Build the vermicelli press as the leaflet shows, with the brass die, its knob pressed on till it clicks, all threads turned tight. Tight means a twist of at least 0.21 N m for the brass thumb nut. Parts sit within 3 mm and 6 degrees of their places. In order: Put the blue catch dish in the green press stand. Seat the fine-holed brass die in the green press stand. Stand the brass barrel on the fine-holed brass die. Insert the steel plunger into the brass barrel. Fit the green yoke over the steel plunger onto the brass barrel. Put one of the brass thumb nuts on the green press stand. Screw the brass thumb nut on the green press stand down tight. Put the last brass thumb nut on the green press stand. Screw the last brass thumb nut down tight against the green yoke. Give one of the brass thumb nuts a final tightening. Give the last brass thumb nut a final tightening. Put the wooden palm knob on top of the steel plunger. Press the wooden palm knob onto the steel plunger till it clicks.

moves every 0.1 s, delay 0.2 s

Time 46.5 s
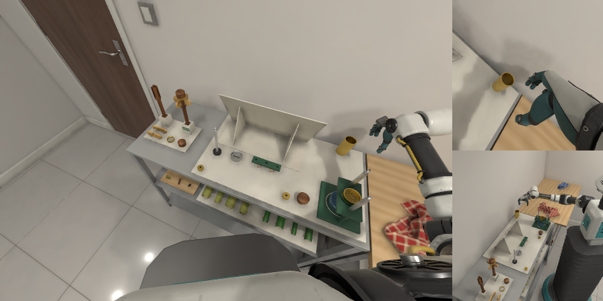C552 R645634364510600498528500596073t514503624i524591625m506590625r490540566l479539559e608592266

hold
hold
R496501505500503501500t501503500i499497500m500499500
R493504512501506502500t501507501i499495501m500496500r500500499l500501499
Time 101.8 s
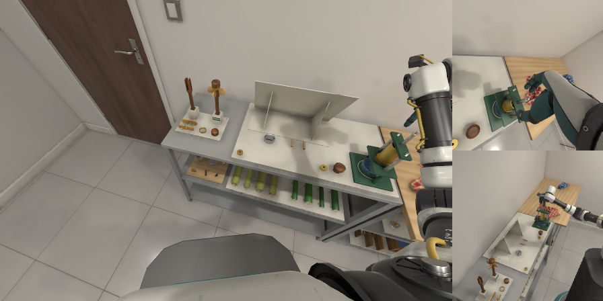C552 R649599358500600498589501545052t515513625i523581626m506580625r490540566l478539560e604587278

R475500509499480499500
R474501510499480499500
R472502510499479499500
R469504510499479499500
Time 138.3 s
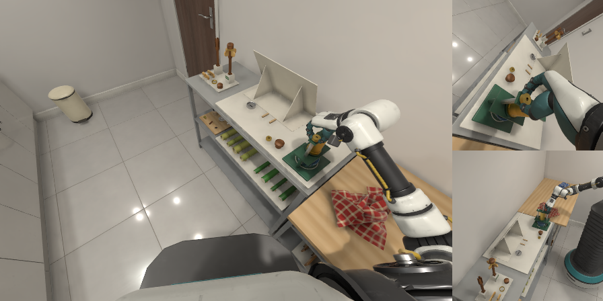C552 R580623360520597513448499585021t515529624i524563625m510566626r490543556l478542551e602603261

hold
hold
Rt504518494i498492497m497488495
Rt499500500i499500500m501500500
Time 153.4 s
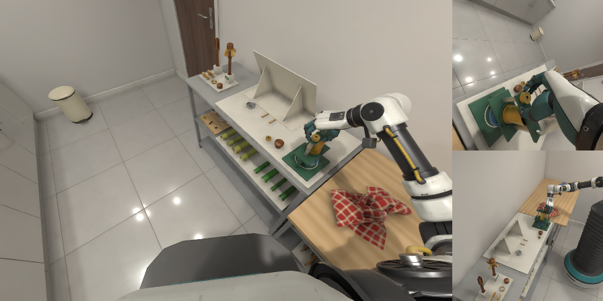C552 R581623360509597522407500537039t514520625i523574626m507574625r490541563l479539558e606594266

hold
hold
R499498499500500500500
hold
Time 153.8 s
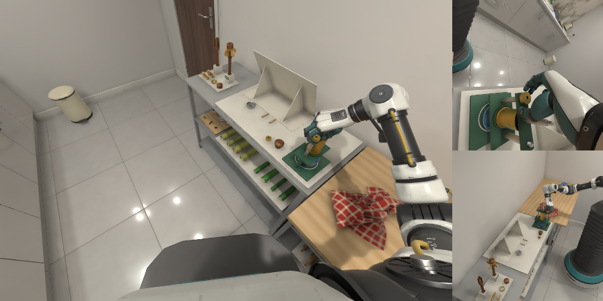C552 R580623360501597524400500506038t515520625i523574626m506573625r490541565l478539559e601597274

hold
Rt500508500i500492500m500493500
R499498499t500512500i500488500m500488500
Rt500512500i500488500m500488500
Rt501504499i500498499m500499499
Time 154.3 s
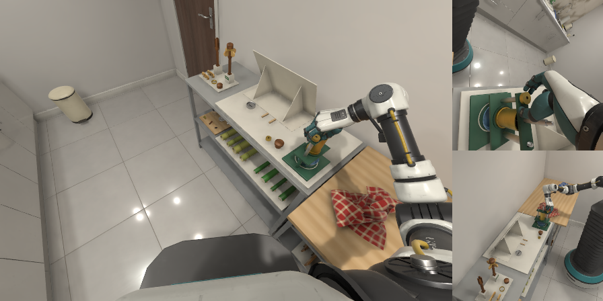C552 R580623360501597524400500505036t515521625i523572626m506572625r490541565l478539559e600597275

Rt502517494i499492497m499494496r500500498l500500498
Rt504531487i498486494m499488493r500500497l501500497
Rt503529488
R498498499500505500500t503526491i497483495m500486495r500500497l501501498
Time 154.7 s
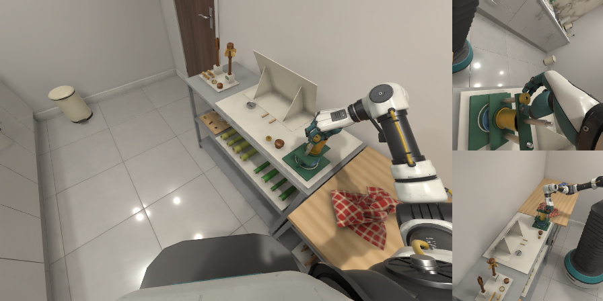C552 R580623360501597524400500506024t515528624i524567626m506567625r490541565l478539559e600597275

R498497498500510499500t504527490i497482495m500485495r500500497l501501498
R498497498500515499500t504524491i497484495m500487495l500500498
R498498499500517499500t505526490i497484495r500500497l500500498
R499498499501519500500t506530487i497482494m499485493l500500498
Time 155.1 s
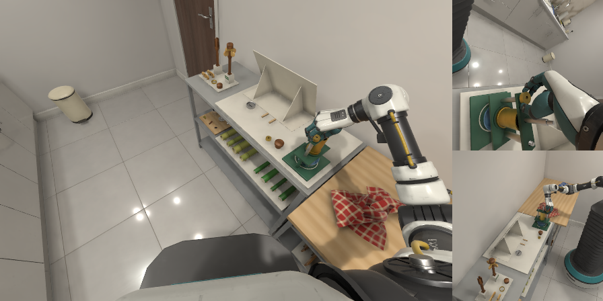C552 R580623360503597523401500512021t513530624i524567625m506566625r490541561l479540555e601597273

R499498500501519500500t508534485i497481493m499483492r500501497l500501498
R499498501501519500500t509535484i496480493m499481491l500501498
R499498501500519499500
R500498501501517499500t512535484r499501499l500501499
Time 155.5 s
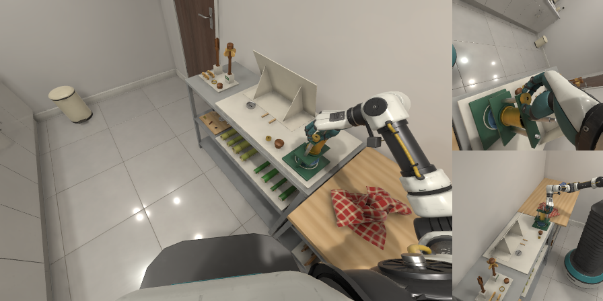C552 R580623360508597522407500536021t511530624i525566625m506567625r490541558l479540553e605595267

R500498502501513499500
R501498503501508499500
Rt516535484r500501499
hold
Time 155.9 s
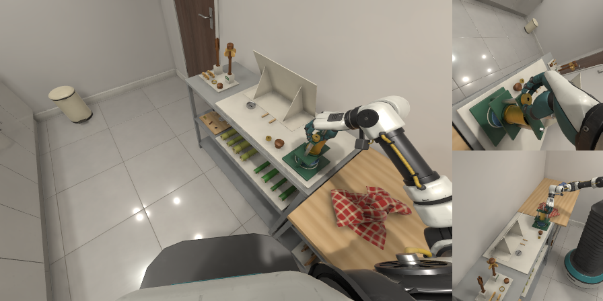C552 R580623360512597520416500554020t508530623i526564625m506567625r490542557l478542551e608594263

Rt518536483
Rt517534485
Rt509517495i497492497m499490496
Rt499500500i500501500m500500501
Rt499498500i500502500m500502500
Rt499496500i500504500m500504500
Rt502488500i500510500m500510499r500498502l500499502
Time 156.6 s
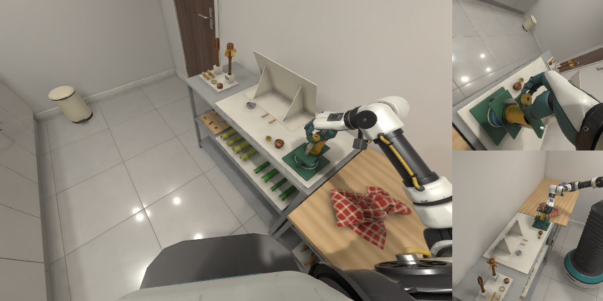C552 R580623360513597519417500556022t508529624i527564625m506568626r490543556l478542551e607594263

Rt505490500i499510500m500508499r500499504l501498503
Rt506494501i498510500m500502500r500497505l501498505
Ri497503500r500499506l500499503
Rt503500500i498499500
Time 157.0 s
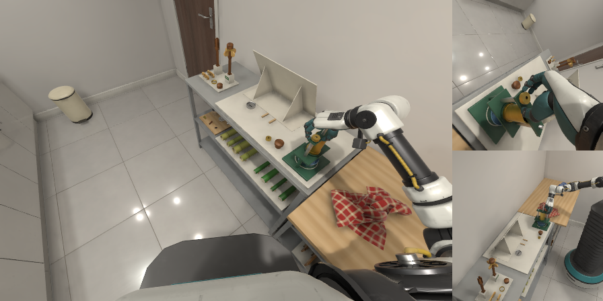C552 R580623360514597520418500557040t510520624i527573625m506577625r490541558l478541553e607594263

Ri499497500r500501503l500500502
Rt501500500r500500502
Rr500500502
Rl500500502
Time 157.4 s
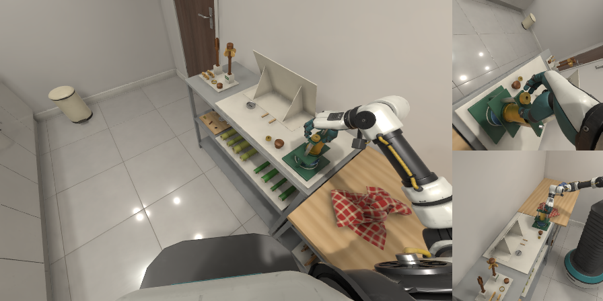C552 R580623360514597520418500557041t515519624i524575625m506575626r490540564l478539557e607594263

R499498499500496500500r500500501
R500499499500481500500
R501499499500465500500l501500501
R501499500500456500500
R499498500500458500500
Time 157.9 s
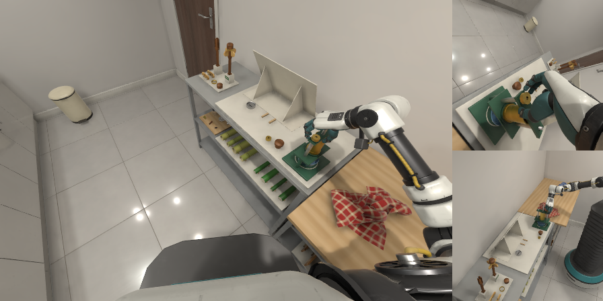C552 R580623360512597521413500549041t515519624i524574625m506575626r490540566l478539559e607594264

R498498500500473500500
hold
hold
R500498498500500500500
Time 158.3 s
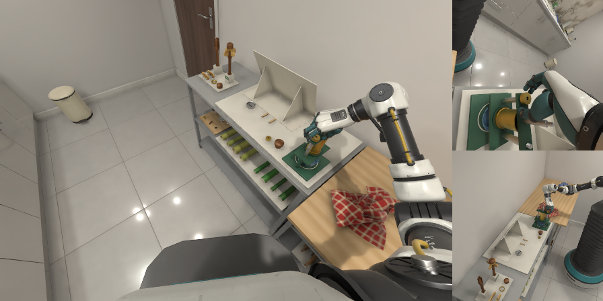C552 R580623360500597524400500499041t515519624i524574625m506575626r490540566l479539559e599597276

hold
hold
Rt502500500
Rt510499500
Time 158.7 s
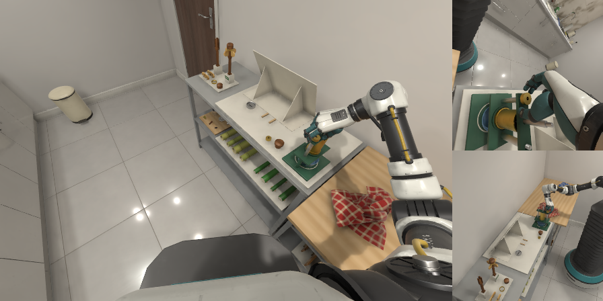C552 R580623360499597524400500497041t515519624i524574625m506575626r490540566l479539559e599597277

hold
hold
hold
hold
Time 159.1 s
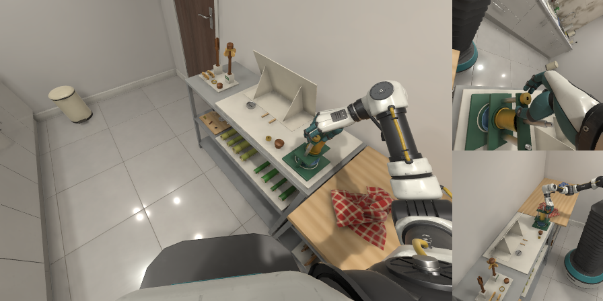C552 R580623360499597524400500497042t523518625i524574625m506575626r490540566l479539559e599597277

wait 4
R499497499
R499496499
hold
hold
hold
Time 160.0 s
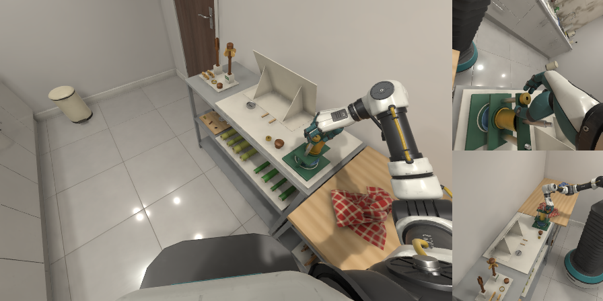C552 R580623360499597524400500497042t524518624i524574625m506575626r490540566l479539559e599597277

Rt497515500i498493501m497492501
Rt496517501m497493502
Rt497517501i499493501m498492502
Rt499510500i499493500m500491500
Rt500517497i499493500m500490499
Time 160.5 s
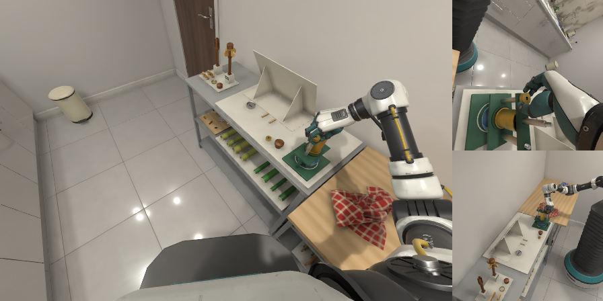C552 R580623360499597524400500497024t521530626i522569626m504568627r490540566l479539559e599597277

Rt499523493i499493500m500489498
Rt498525492i500493500m500489497
Rt497525492m501489497
Rt497526491
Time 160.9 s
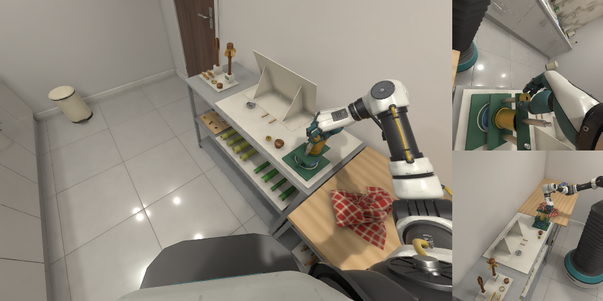C552 R580622360499597524400500497020t521532627i522568628m503566629r490540566l479539559e599597277

Rt498527491i499491499
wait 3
R497499500500508500500
R496499500500516500500
R496499500500521499500
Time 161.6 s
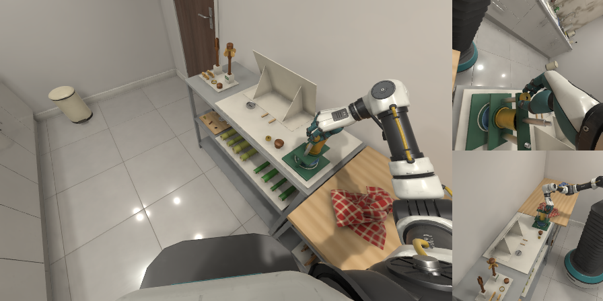C552 R580622360499597524400500497020t521533627i522569629m502567630r490540566l479539559e599597277

R496499500500521500500
R496499501501522500500
R497499501501520500500
R497499502501513500500
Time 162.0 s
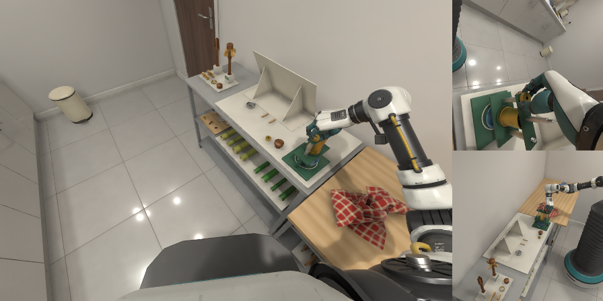C552 R580622360506597523402500522020t517532627i523568629m503567630r490540566l479539559e603595270

hold
Rt512511496
Rt514510496
Rt513511496
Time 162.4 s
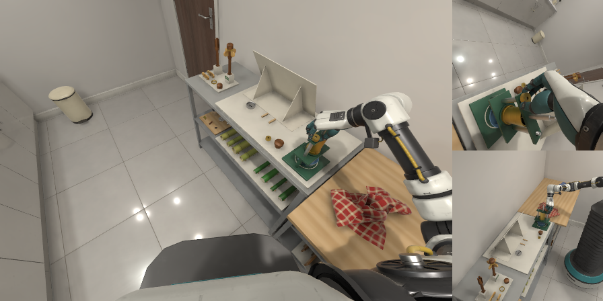C552 R580622360509597522408500539021t514532627i523568629m503568630r490540566l479539559e606593266

R500499501500505499500t509516494
R501499501500512499500t501520493i499496499
R501499501500517499500t494521492i499496499
R501498502501520499500
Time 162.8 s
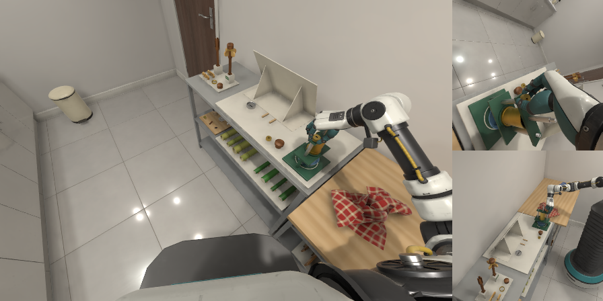C552 R580623360510597522409500541013t529536624i522564628m503564629r490540566l479539559e607594265

R502498502501516499500
hold
Rt486473509i499496499
Rt480467509i500495499
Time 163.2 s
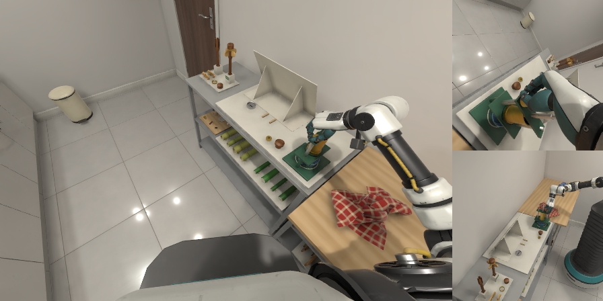C552 R579623360514597519420500560000t528554617i522563628m503565629r490540566l479539559e608594262

R504499501500501499500t478464508i500494499
R506500501t477463505i500496499
R507501502500501499500t478464502m500495499
Rt482471501m500497499
